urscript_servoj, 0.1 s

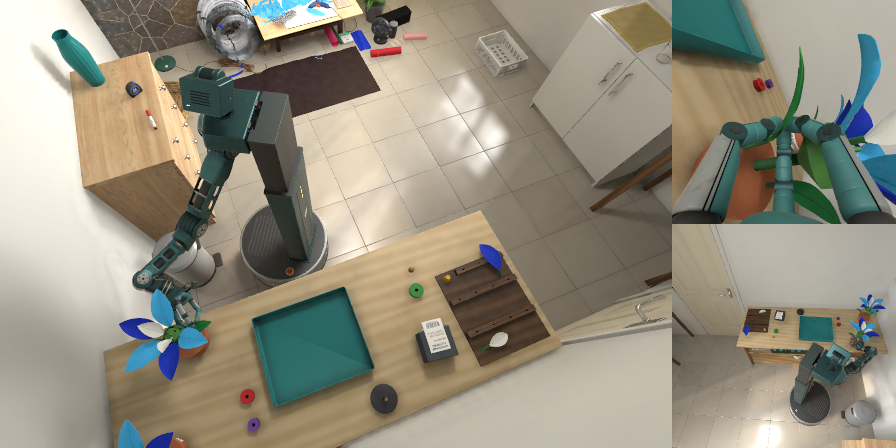R joints -69 52 51 63 -107 -16, 87 632 159, -68 71 -18, 53 64 56, 1, tips 0 -10 152, 7 4 152, -7 4 152. Torso joints 556. Base. Camera -459 729 1478, 7 -40 -92, -99 -16 -1
servoj([-1.1963, 0.8995, 0.8955, 1.0942, -1.8741, -0.2778])
rq_move(253)
set_thumb([0.000, -0.010, 0.152])
set_index([0.007, 0.004, 0.152])
set_middle([-0.007, 0.004, 0.152])
set_torso([0.556])
set_base([0.000, 0.000, 0.0000])

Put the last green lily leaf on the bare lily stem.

servoj([-1.1930, 0.9040, 0.8637, 1.1105, -1.8613, -0.3097])
rq_move(255)
set_thumb([0.000, 0.001, 0.146])
set_index([0.003, -0.004, 0.148])
set_middle([-0.003, -0.004, 0.148])
set_base([0.000, 0.000, 0.0005])
